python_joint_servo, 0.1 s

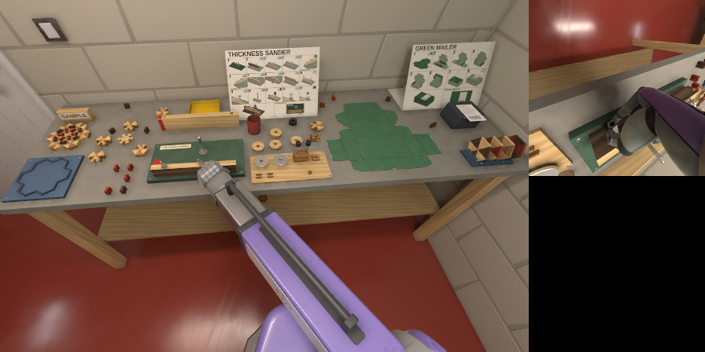R joints -55 82 108 -17 -47 -84, 513 532 42, 87 -7 -49, -32 68 -66, 1, tips 15 32 121, 15 64 123, 7 33 70, -8 29 65, -17 31 56. Torso joints 649. Base. Camera 25 198 780, 57 20 -80, 33 -94 0
arm.servo_j([-0.968, 1.426, 0.108, -0.299, -0.816, -1.466])
arm.gripper.move(0.001)
arm.move_thumb(0.015, 0.032, 0.121)
arm.move_index(0.015, 0.064, 0.123)
arm.move_middle(0.007, 0.033, 0.070)
arm.move_ring(-0.008, 0.029, 0.065)
arm.move_little(-0.017, 0.031, 0.056)
torso.move(0.649)
base.move(0.000, 0.000, 0.000)

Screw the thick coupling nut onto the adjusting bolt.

arm.servo_j([-0.848, 1.399, 0.076, 0.254, -0.589, -1.728])
arm.gripper.move(0.011)
arm.move_thumb(0.015, 0.026, 0.121)
arm.move_index(0.015, 0.070, 0.122)
arm.move_middle(0.007, 0.035, 0.080)
arm.move_ring(-0.008, 0.030, 0.071)
arm.move_little(-0.018, 0.031, 0.065)
